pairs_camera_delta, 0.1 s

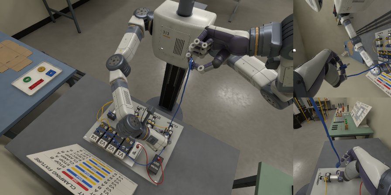R 87 179 711, 39 7 92, 67 66 -34, 20, tips 14 22 124, 15 71 125, 6 43 74, -10 41 66, -21 39 59. L 113 -88 409, -79 54 29, 35 78 -52, 2, tips 18 -33 107, 18 -56 109, 7 -45 62, -10 -43 56, -22 -42 51. Base. Camera 897, 3 -57 -82

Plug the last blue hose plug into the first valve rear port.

R: position x=+6 y=-5 z=+0 rotation rx=+0.1 ry=+0.0 rz=+0.0 grip=+1 thumb thumb_x=+0 thumb_y=+0 thumb_z=+0 index index_x=+0 index_y=+1 index_z=+0 middle middle_x=+0 middle_y=+0 middle_z=-1 ring ring_x=+0 ring_y=+0 ring_z=+0 little little_x=+1 little_y=+0 little_z=+0 | L: position x=+0 y=+0 z=+0 grip=-2 thumb thumb_x=+1 thumb_y=-8 thumb_z=-5 index index_x=+3 index_y=+14 index_z=-9 middle middle_x=+0 middle_y=+0 middle_z=+0 ring ring_x=+0 ring_y=+0 ring_z=+0 little little_x=+1 little_y=+1 little_z=+0 | base forward=+0 left=+0 turn_left=+0.0
